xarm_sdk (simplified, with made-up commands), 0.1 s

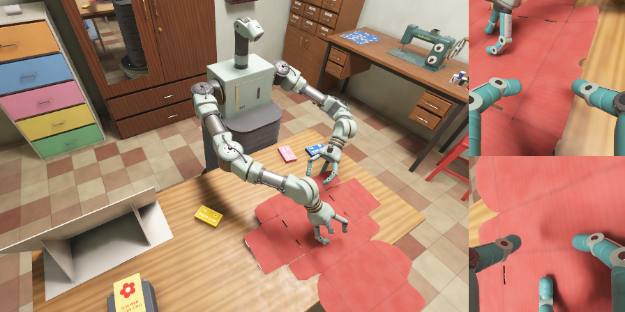R 755 -63 30, 46 40 -79, -60 -52 -61, 65, tips 0 -42 147, 37 21 147, -33 18 145. L 562 40 70, 28 -75 -61, -71 -58 40, 72, tips 0 41 146, 36 -21 146, -44 -23 147. Base. Camera 942 -610 876, -59 37 -71, 53 85 1
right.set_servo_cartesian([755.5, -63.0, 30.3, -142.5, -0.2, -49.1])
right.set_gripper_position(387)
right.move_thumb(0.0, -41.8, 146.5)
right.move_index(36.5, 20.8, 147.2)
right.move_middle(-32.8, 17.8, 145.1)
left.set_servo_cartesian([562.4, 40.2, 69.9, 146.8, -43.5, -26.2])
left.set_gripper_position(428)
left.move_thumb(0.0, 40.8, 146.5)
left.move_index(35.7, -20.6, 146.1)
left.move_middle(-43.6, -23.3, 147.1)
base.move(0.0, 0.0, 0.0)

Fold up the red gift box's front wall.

right.set_servo_cartesian([755.9, -63.1, 14.9, -142.9, -0.2, -49.1])
right.set_gripper_position(445)
right.move_thumb(0.0, -41.8, 146.6)
right.move_index(35.9, 28.9, 147.7)
right.move_middle(-37.8, 30.7, 148.1)
left.set_servo_cartesian([610.7, 33.2, 98.3, 146.6, -43.8, -26.1])
left.set_gripper_position(338)
left.move_thumb(0.0, 40.6, 146.4)
left.move_index(35.9, -20.8, 146.1)
left.move_middle(-32.0, -16.8, 146.1)
base.move(0.0, -0.1, 0.0)
